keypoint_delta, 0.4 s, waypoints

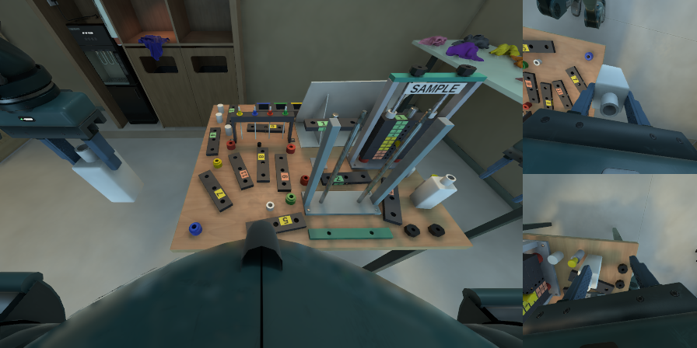R 626 379 278, -1 100 0, 31 1 -95, 68. L -300 238 228, 0 100 1, -100 0 1, 51. Base. Head 0 50. Camera 547, 0 77 64, 100 0 0

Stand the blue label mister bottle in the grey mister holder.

R450501534450500458550500541 L500500500504500500495500500 E500500
